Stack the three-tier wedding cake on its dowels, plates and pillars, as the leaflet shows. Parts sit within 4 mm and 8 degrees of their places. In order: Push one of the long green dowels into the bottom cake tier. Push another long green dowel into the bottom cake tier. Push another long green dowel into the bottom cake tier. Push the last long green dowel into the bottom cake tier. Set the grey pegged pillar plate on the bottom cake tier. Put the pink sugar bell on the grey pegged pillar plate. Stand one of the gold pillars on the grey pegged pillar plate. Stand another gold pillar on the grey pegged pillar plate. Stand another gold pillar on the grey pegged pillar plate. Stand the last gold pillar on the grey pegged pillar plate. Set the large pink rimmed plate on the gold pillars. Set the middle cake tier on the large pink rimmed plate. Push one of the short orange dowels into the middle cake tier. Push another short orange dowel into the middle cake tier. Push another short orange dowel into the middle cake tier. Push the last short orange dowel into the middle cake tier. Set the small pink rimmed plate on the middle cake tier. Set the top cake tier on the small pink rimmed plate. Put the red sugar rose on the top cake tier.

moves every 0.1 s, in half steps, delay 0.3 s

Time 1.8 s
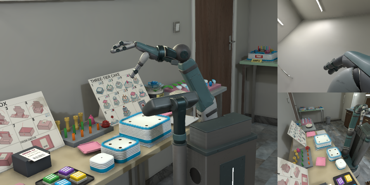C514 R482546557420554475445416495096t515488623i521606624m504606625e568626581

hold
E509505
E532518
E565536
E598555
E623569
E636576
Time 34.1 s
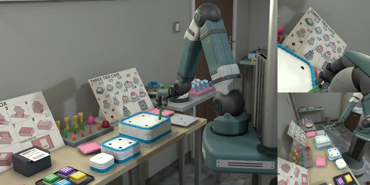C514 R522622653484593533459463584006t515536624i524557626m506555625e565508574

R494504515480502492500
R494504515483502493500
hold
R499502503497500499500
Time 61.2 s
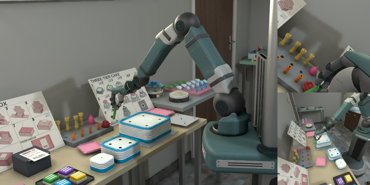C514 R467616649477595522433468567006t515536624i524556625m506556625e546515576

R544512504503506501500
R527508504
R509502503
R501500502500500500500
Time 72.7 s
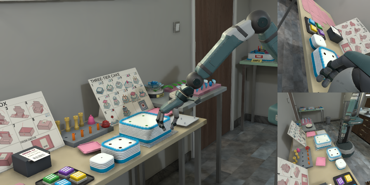C514 R525626594494600505401494487021t515529624i524565625m507565626e623517601

R515500591499520496500t500470500i500529500m500529499
R517500601499520496500
R519500604499522496500
R519500604499522496500m500504500
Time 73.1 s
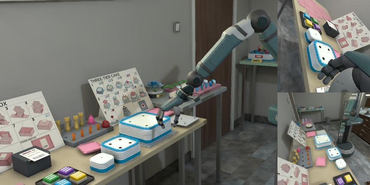C514 R527626605496600505400496496055t515512625i524583626m507581626e624516606

R519498604499522496500
R520498606499522496500
R520500606499522496500
R519500604499522496500
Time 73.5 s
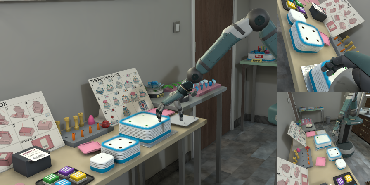C514 R531626627500600504401499513087t515496624i524597625m507597625e626515614

R519500604499520496500
R520500606499520496500
R520500606497520496500
R519500604497520496500
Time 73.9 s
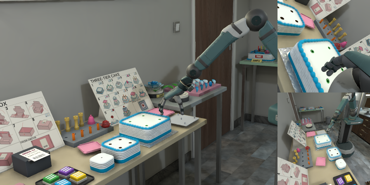C514 R535626647503600503404502527087t515496624i524597625m507598625e626516619

R519502604497520496500
R521504604497520496500
R521512604497520496500
R521524600498518498500
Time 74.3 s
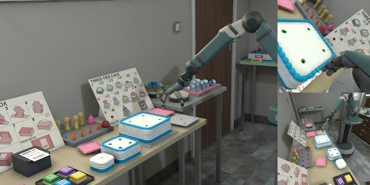C514 R539626669506600500409505542087t515496624i524597625m507598625e626519628

R519538594500516498500
R517554580500512500500
R514564565500510500500
R510558541500506500500
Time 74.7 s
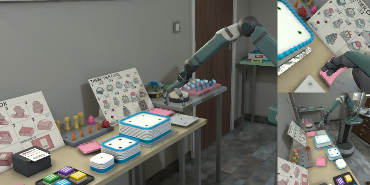C514 R543629691508600497417509555087t515496624i524597625m507598625e624524638

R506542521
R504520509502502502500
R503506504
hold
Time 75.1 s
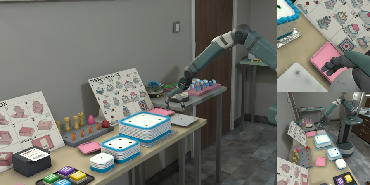C514 R546642705509599495422510561087t515496624i524597625m507598625e620535647

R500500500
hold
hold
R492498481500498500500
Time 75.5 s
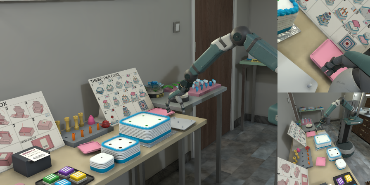C514 R546644706508600496422509562087t515496624i524597625m507598625e620535648

R483500461498494500500
R474500446498492500500
R472500438498492500500
R476500446498492502500
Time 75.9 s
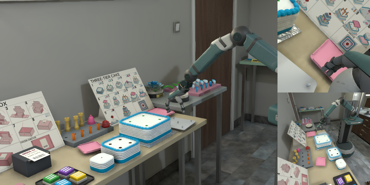C514 R545644703508600496421509561087t515496624i524597625m507598625e619534646

R483500462
R490500479
hold
hold
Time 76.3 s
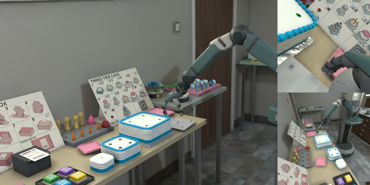C514 R539644691508600496418509556087t515496624i524597625m507598625e617533642

hold
R500514498
R500530498500498500500
R500534500
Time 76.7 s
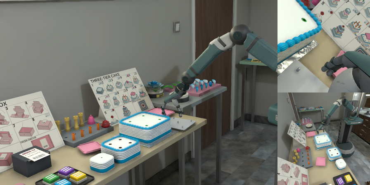C514 R539644690507600495418509556087t515496624i524597625m507598625e617533641

R500530500
R500524500500500500500
R500518500
hold
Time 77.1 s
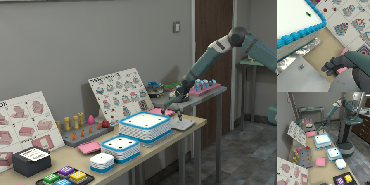C514 R539651690508600495417509555087t515496624i524597625m507598625e615536643

R502502500
Rt501507500i500494500m500494500
Rt501513500i500487500m500488500
Rm500488500
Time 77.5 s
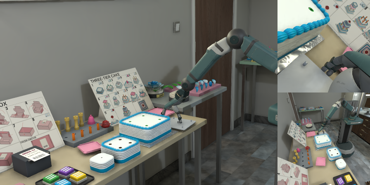C514 R539653690508600495417509555087t515496624i524597625m507598625e614538643

Rt500502500i499500500m499500500
Rt500507501i499500501m500501500
Rt500508501i499499501m500499500
Rt500509501i500495501m500496500
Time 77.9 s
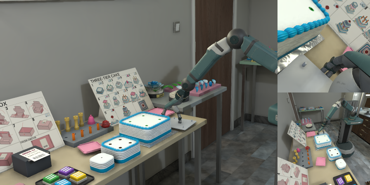C514 R539653690508600495417509555077t515499624i525591625m507591625e614538643

Ri500494500
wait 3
R500498500
R500486500
R500472500
R500454500
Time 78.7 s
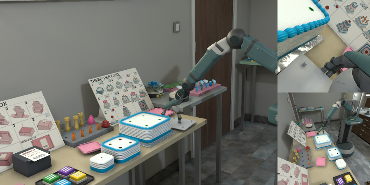C514 R539653690508600495417509555078t515500624i524593625m506593625e614538643

R500440500
R500426500
R500420500
R500430500
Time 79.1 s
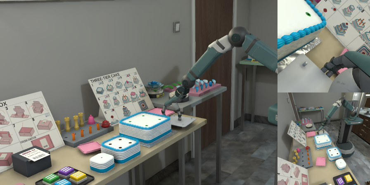C514 R539646690507600495417509555078t515500624i524593625m506593625e617533641

R500450500
R498474500
hold
hold
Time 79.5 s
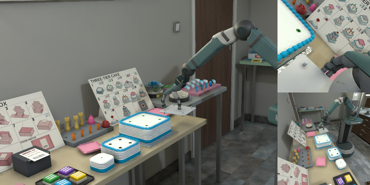C514 R539632690507600495417509555078t515500624i524593625m506593625e621527638

R502500500
B500500499
B500500489
B500500472
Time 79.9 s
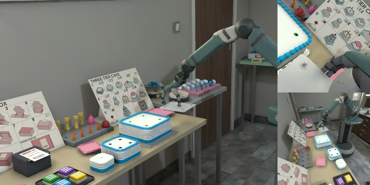C514 R539628690508600495417509555078t515500624i524593625m506593625e622526638

B500500457
R500500502 B500500455
B500500464
B500500481
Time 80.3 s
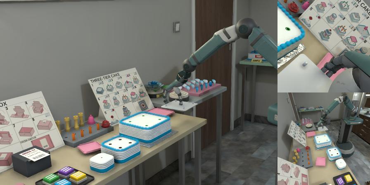C514 R543628698507600495420509560078t515500624i524593625m506593625e623526640

R499498496 B505500495
B514500500
B526500499
B537500498
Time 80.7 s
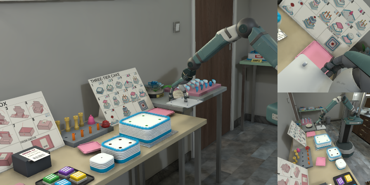C514 R551628710507600494426509567078t515500624i524593625m506593625e626526646

B546500496
B554500495
B560500494
B563500493
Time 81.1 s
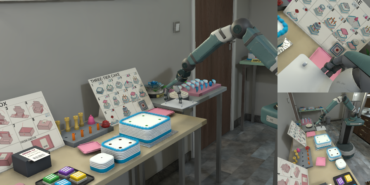C514 R538628701507600494426509567078t515500624i524593625m506593625e613526638

B564499493
B563499494
B561500496
B556500497
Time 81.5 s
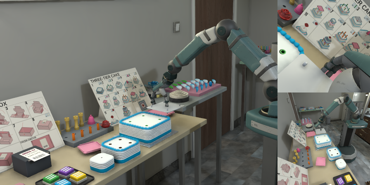C514 R518628689507600494428509569078t515500624i524593625m506593625e591526624

B548500495
B539500495
B529500497
B518500498
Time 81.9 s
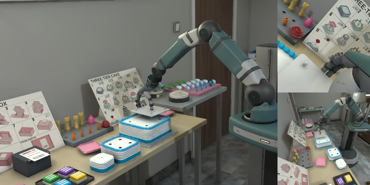C514 R500628678507600494428509569078t515500624i524593625m506593625e575526614

hold
hold
hold
hold
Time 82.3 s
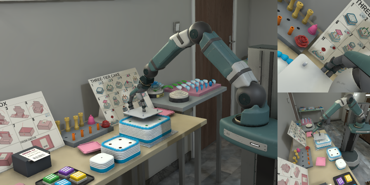C514 R491628674507600494429509570078t515500624i524593625m506593625e564526607

R504500499
R522498496500502500500
R543498490500504500500
R569498484502506499500
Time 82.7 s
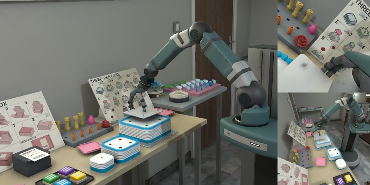C514 R492628674507600494429509570078t515500624i524593625m506593625e564526607

R587498481501506497500
R591498480501508497500
R585498482499508498500
R568498486499506498500
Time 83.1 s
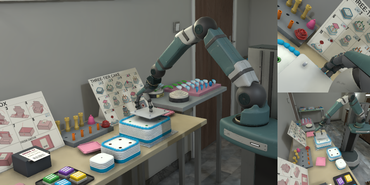C514 R503628671506600495431508572078t515500624i524593625m506593625e569521605

R546498493499504498500
R525500497
hold
hold
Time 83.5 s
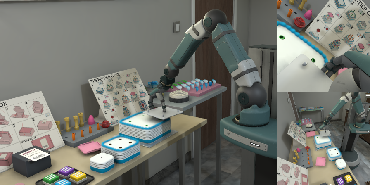C514 R520628667507600495436508576078t515500624i524593625m506593625e578514600

hold
R480500497500496500500
R461500494500492500500
R450500492500492500500
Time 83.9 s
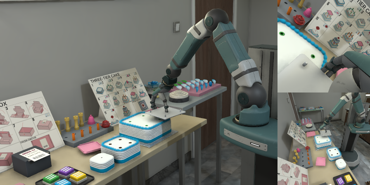C514 R521628667507600495436509576078t515500624i524593625m506593625e579513599

R447500491500490500500
R446500489500490500500
R446500489500490500500
R446500489500490500500
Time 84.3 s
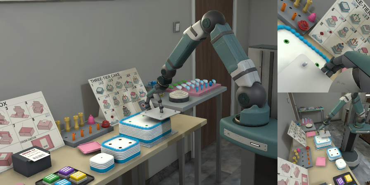C514 R513628666508600495432509573078t515500624i524593625m506593625e576515600

R446500489500492500500
R449502490501492502500
R453506490501492502500
R470514495
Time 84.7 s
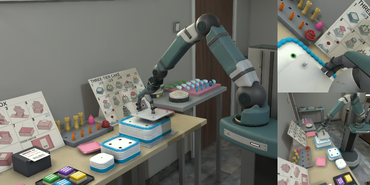C514 R501628664508600496427509567078t515500624i524593625m506593625e570518601

R486520497500498500500
R495518498
R499512498
R499510498
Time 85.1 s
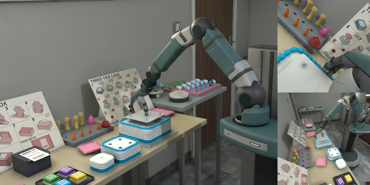C514 R493631663508600496424509564078t515500624i524593625m506593625e565521602

R500508500
hold
hold
hold
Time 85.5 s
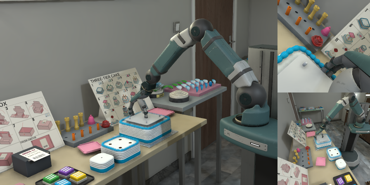C514 R493634662508600497424508564078t515500624i524593625m506593625e564523603

hold
R500502500
R499506498t500506501i500496501m500497500
Rt500502500i500499500m500499500
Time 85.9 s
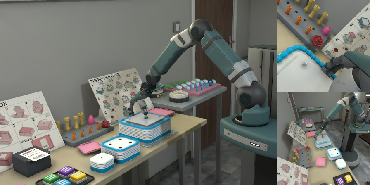C514 R493634663508600497424508564078t515500624i524593625m506593625e564523603

Rt500499500i500501500m500501500
R502500499t500497500i500503500m500504500
Rt500495500i500505500m500506500
Ri500506500m500507500
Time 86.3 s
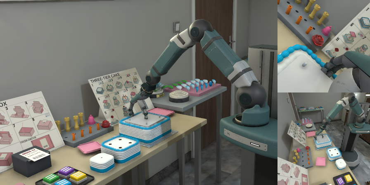C514 R493635662508600497424508564079t515499624i524593625m506593625e563524603

Ri500503500m500506500
hold
Rm500503500
Rt500501500
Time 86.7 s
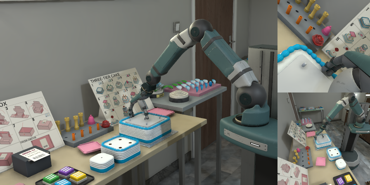C514 R493635662508600497424508564090t515494624i524599625m506599625e563523603

Rm500501500
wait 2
R500480500m499500500
R500460500m500499500
R500452500m500498500
R500456500
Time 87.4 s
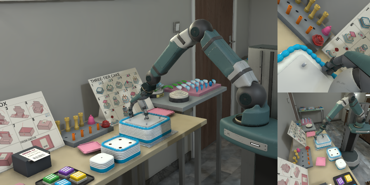C514 R493634662508600496424508564090t515495624i524599625m507601625e563523603

R500474500m500498500
Rm500499500
hold
hold
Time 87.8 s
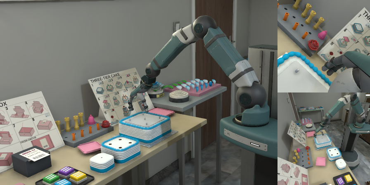C514 R493625662508600497424508564089t515495624i524599625m506600625e567520600

R499500498 B503500497
B513500490
B527499479
R496502500 B541499469
R498502501 B551498463
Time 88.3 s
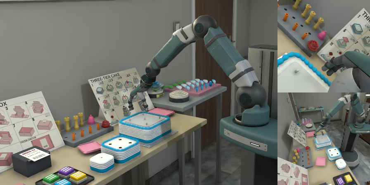C514 R493625662508600496424508564089t515495624i524599625m506599625e567519600

B556498459
B558498457
B557498458
B553498460
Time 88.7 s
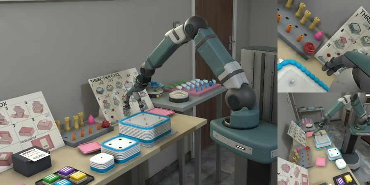C514 R485625665508600496431508572089t515495624i524599625m506599625e550520595

B545498467
B533499477
R503498500 B519499488
R502498499
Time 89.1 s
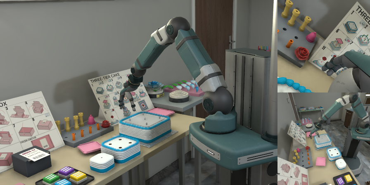C514 R477625670507600495440509580089t515495624i524599625m506599625e533520592

hold
hold
hold
hold
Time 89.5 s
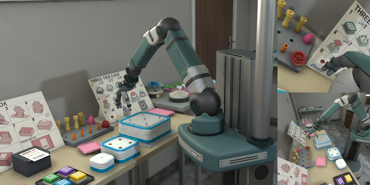C514 R474625671507600494443509582089t515495624i524599625m506599625e529519592

hold
R480500507502498503500t500505500i499496500m500497500
R456500518505496504500t500513500i499488500m500488500
R436500527508494507500t500513500i500488500m500488500
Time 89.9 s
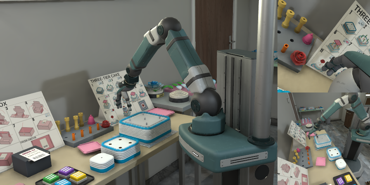C514 R474625671507600494443508582089t515495624i524599625m506599625e529519592

R422500533509494508500t500512500i500488500m500488500
R413500534510494510500t500512500i500488500m500488500
R411502534511494512500t500512500i500488500m500488500
R412506535515494514500t500506500i500493500m500492500
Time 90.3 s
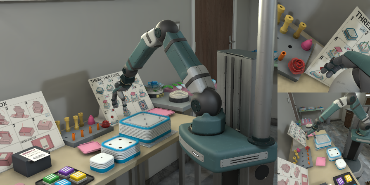C514 R465625675504600498440504580069t515505624i524589625m506590625e526523594

R412508535516496515500t501503500i500499500m500498500
R415514533510496510500t500501500i500496500m500496500
R421520531504496505500t500503500
R442524523501496502500t500501500i500499500m500499500
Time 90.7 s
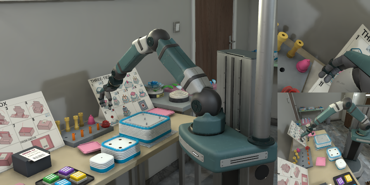C514 R446625683496600506437493577044t515518624i524576625m506577625e517532599

R465522513t500506499i500498499m500497499
R482512506t500501500i500499500m500499500
R494504502t500505499i500496499m500496499
Rt500498500i500501500m500501500
